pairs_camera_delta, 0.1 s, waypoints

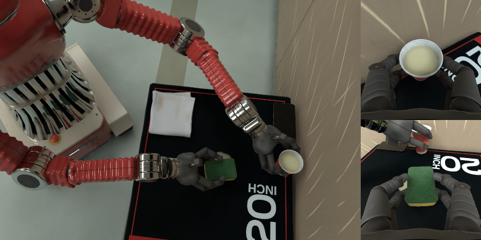R 114 155 978, 86 10 50, 11 92 -37, 47, tips 18 -32 147, 18 31 147, -18 32 146, -18 -31 146. L 334 136 988, 66 68 32, -62 73 -30, 59, tips 18 38 147, 18 -37 147, -18 -35 147, -18 35 147. Camera 1427, 0 -38 -93

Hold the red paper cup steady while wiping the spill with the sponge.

R: position x=+0 y=+4 z=+6 rotation rx=+0.1 ry=+0.1 rz=-0.2 grip=+1 thumb thumb_x=+0 thumb_y=+0 thumb_z=+0 index index_x=+0 index_y=+0 index_z=+1 middle middle_x=+0 middle_y=-5 middle_z=+0 ring ring_x=+0 ring_y=+6 ring_z=-1 | L: position x=+0 y=+0 z=+0 rotation rx=+0.5 ry=-0.5 rz=+0.2 grip=-14 thumb thumb_x=+0 thumb_y=-2 thumb_z=+0 index index_x=+0 index_y=+4 index_z=+0 middle middle_x=+0 middle_y=+1 middle_z=+0 ring ring_x=+0 ring_y=-1 ring_z=+0
